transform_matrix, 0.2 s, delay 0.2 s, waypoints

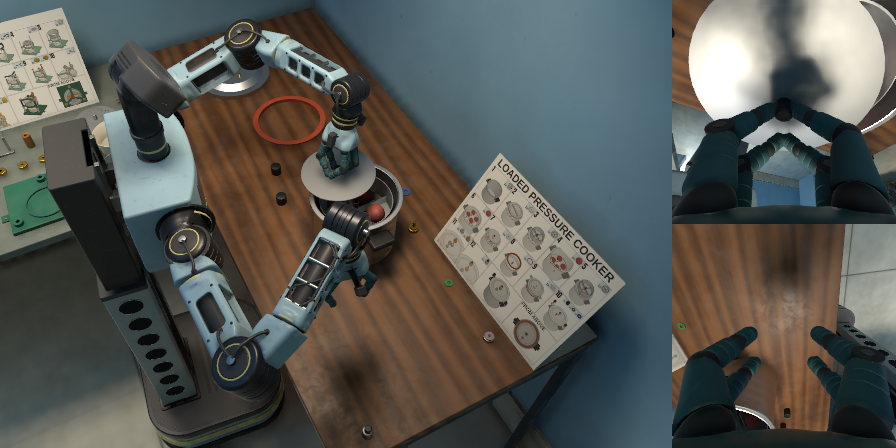R 347 -354 227, 0 0 -100, -100 0 0, 53, tips 19 -34 131, 19 35 131, -19 35 131, -19 -34 131. L 446 -26 228, -21 -11 -97, 53 -85 -2, 11, tips 19 13 129, 19 -14 130, -19 -5 130, -19 4 129. Base. Camera 97 -966 1282, 22 58 -78, 94 -35 0
right matrix: -0.002 -1.000 0.001 0.347 -1.000 0.002 -0.004 -0.354 0.004 -0.001 -1.000 0.227; gripper: 0.053; thumb: 0.019 -0.034 0.131; index: 0.019 0.035 0.131; middle: -0.019 0.035 0.131; ring: -0.019 -0.034 0.131
left matrix: 0.821 0.530 -0.213 0.446 0.519 -0.848 -0.109 -0.026 -0.238 -0.021 -0.971 0.228; gripper: 0.011; thumb: 0.019 0.013 0.129; index: 0.019 -0.014 0.130; middle: -0.019 -0.005 0.130; ring: -0.019 0.004 0.129
base: 0.000 0.000 0.000

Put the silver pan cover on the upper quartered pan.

right matrix: -0.004 -1.000 0.002 0.347 -1.000 0.004 -0.004 -0.354 0.004 -0.002 -1.000 0.227; middle: -0.019 0.034 0.131
left matrix: 0.786 0.588 -0.192 0.471 0.572 -0.809 -0.136 -0.076 -0.236 -0.003 -0.972 0.225; gripper: 0.000; thumb: 0.019 -0.013 0.115; index: 0.019 0.025 0.102; middle: -0.019 0.031 0.100; ring: -0.019 -0.030 0.100
base: 0.000 0.000 0.001
